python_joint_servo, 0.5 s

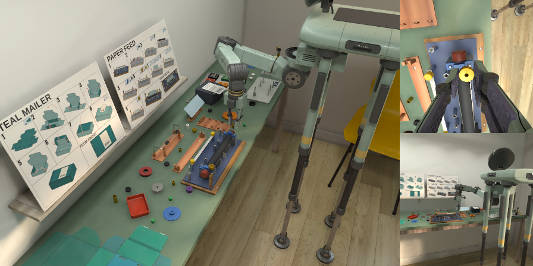R joints 2 100 -74 125 -72 97 -139, 402 331 921, 0 0 -100, -99 11 0, 22. Torso joints 621. Base. Camera -6 1540 1826, 34 -72 -61, -90 -43 0
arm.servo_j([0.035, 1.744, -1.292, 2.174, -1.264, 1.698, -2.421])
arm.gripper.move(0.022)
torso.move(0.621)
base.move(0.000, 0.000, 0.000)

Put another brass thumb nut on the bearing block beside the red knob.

arm.servo_j([0.010, 1.690, -1.312, 2.192, -1.318, 1.707, -2.698])
arm.gripper.move(0.014)
